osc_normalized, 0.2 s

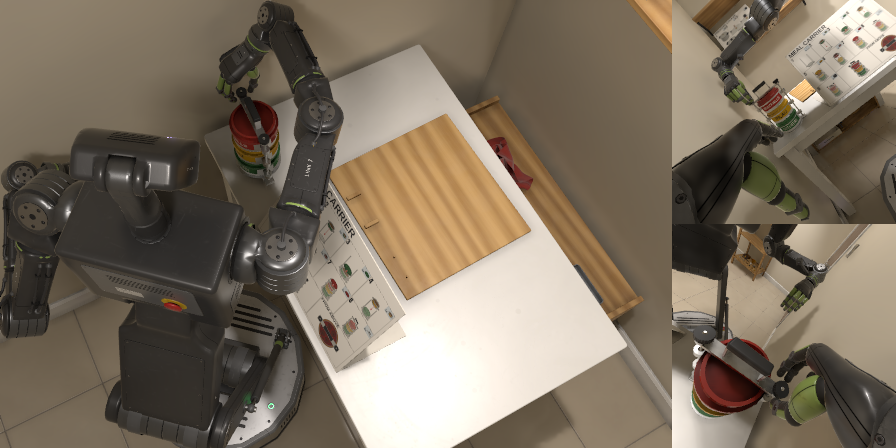R 519 26 224, -1 1 -100, -67 75 1, 31, tips 15 24 124, 24 70 125, 6 70 125, -10 40 66, -22 39 59. L 234 252 143, 21 -31 -93, -55 75 -37, 96, tips 15 12 123, 21 -106 124, 4 -106 125, -13 -107 122, -28 -104 102. Base. Camera -356 -372 1650, 39 6 -92, 24 -97 4

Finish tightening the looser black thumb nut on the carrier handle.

[0.003, 0.005, 0.002, 0.000, 0.000, 0.000, 0.42, 0.001, 0.035, 0.000, 0.000, -0.039, 0.000, 0.004, -0.039, 0.000, 0.000, 0.000, 0.000, 0.000, 0.000, 0.000, 0.000, 0.000, 0.000, 0.000, 0.000, 0.000, -1.00, 0.000, 0.000, 0.000, 0.000, 0.000, 0.000, 0.000, 0.000, 0.000, 0.000, 0.000, 0.000, 0.000, 0.000, 0.000, 0.000, 0.000, 0.000]
